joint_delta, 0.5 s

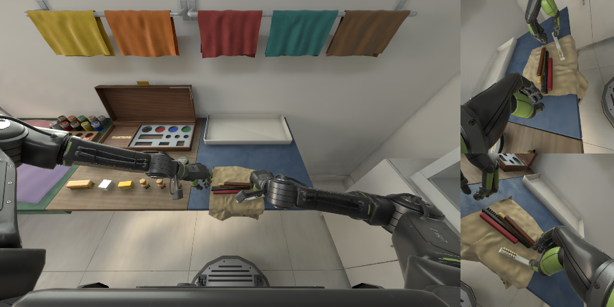R joints 48 42 -79 129 17 -83 74, 391 -97 856, 4 1 -100, 99 17 4, 22, tips 15 28 124, 21 66 125, 4 66 125, -13 66 121, -28 68 109. L joints 99 42 -136 113 51 -15 36, 415 112 843, 1 -2 -100, -49 87 -2, 6, tips 15 -37 125, 21 -58 125, 4 -58 125, -12 -58 121, -28 -60 110. Torso joints 441. Base. Head 0 49. Camera 101 0 1407, 66 0 -75, 0 -100 0

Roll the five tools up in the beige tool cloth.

R481520480473484587456500t500499500i500501500m500500500r500500500l501501501 L427516554507432461525501t500500500i500500500m500500500r500500500l500500500 B500500500
